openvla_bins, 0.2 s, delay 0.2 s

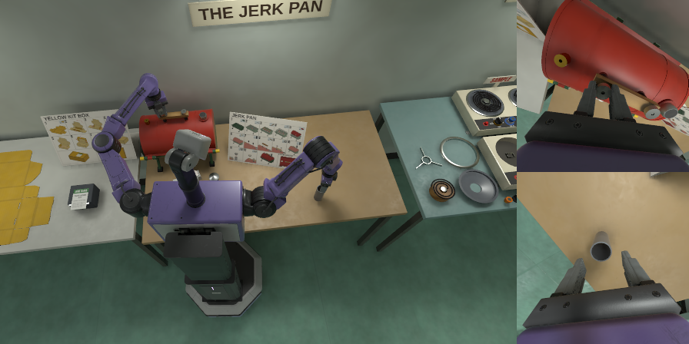R 333 61 1602, 0 48 87, 20 -86 48, 66. L -489 -298 1585, 1 48 87, 91 -36 19, 27. Base. Camera 1591, 0 -48 -88

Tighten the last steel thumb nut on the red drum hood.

128 128 128 128 128 128 179 128 128 128 129 161 189 0 128 128 128
